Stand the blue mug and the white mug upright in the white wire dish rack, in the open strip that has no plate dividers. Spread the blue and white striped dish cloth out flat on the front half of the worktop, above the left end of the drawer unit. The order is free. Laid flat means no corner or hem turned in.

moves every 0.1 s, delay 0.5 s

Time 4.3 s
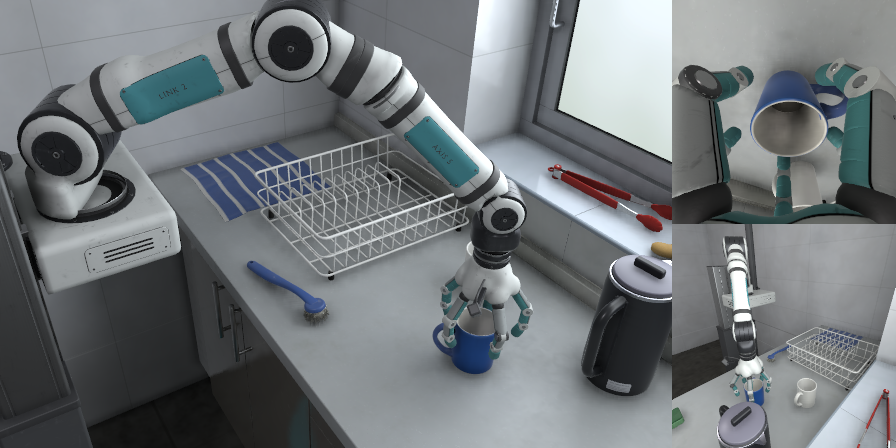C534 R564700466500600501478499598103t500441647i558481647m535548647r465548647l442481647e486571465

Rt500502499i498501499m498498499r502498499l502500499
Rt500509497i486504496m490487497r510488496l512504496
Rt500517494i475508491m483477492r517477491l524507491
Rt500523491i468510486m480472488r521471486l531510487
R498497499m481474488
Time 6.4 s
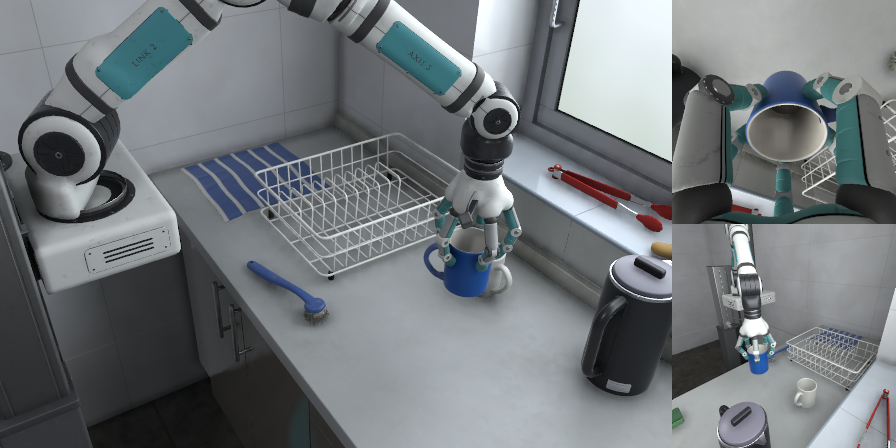C534 R556663477500600500476500597072t500459646i542486646m528538646r473536647l461487646e469546470

R467498542501497500500
R467498542500497501500
R468499542500497501500m480474488l528511488
R468499541501497500500
R467498541501496500500
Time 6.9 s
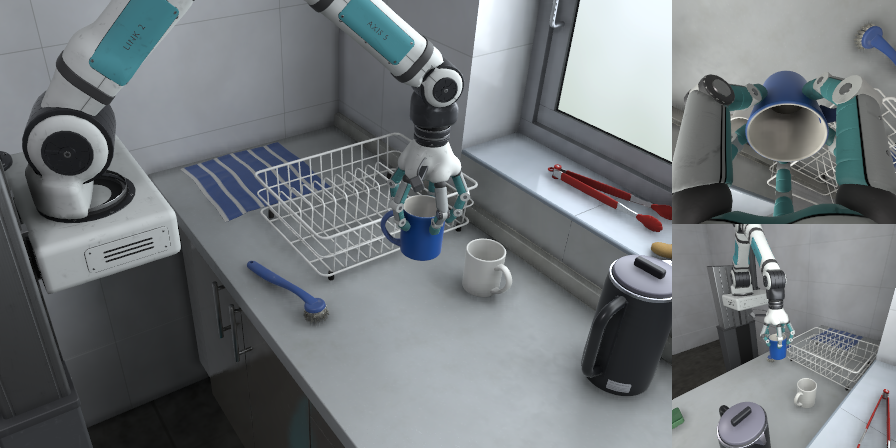C534 R539662500500600500470501595072t500459646i542486646m528538646r473536647l461487646e459538480

R467497541
R468498541500497501500
R469502540500496501500
R475515533501497500500
R482530523501498500500
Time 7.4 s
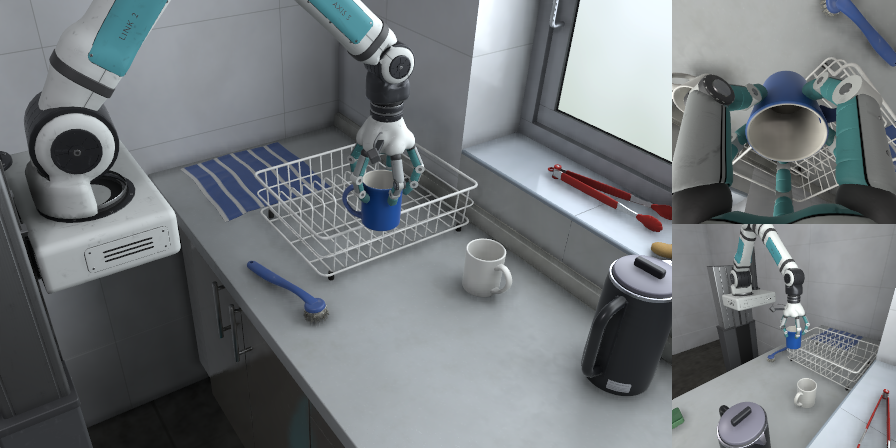C534 R522662524500600500465500594072t500459646i542486646m528538646r473536647l461487646e451534489

R490542511
R497546502
R500542498
R500534498
R499523498
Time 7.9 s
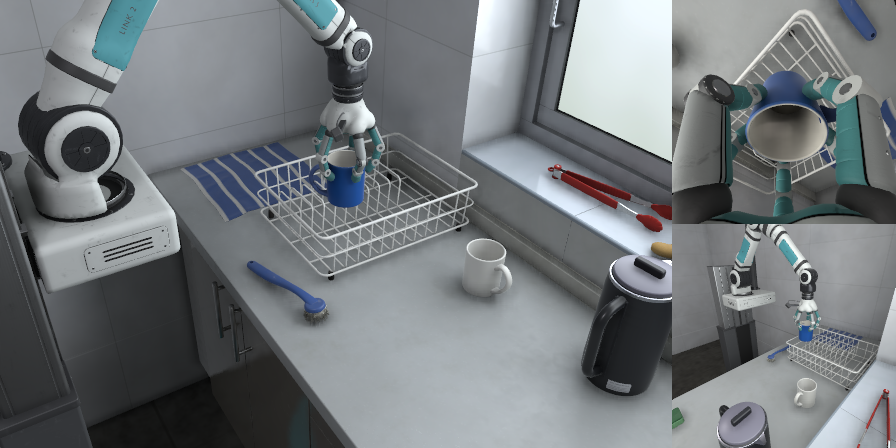C534 R506665546501600500459501591072t500459646i542486646m528538646r473536647l461487646e446535498

R499516498
R500512499m479474487r520472486
R500509499
R500504499
hold
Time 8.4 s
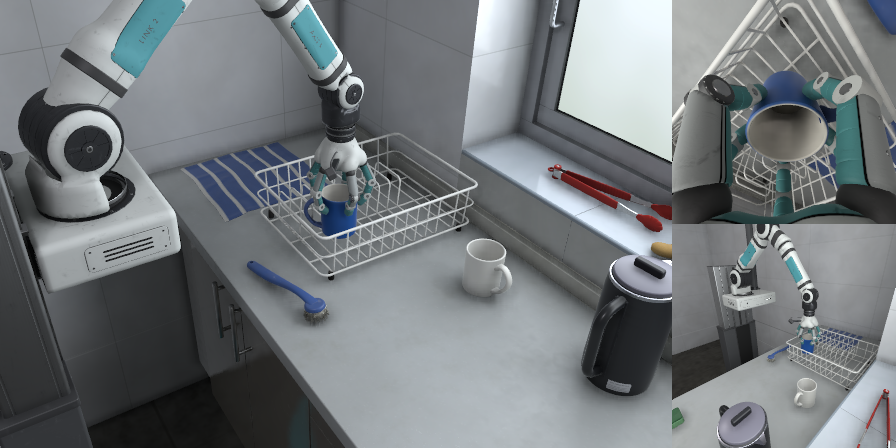C534 R503688549500600500458500591072t500459646i542486646m528538646r473536647l461487646e454546507

R499498498
hold
hold
hold
R501498498
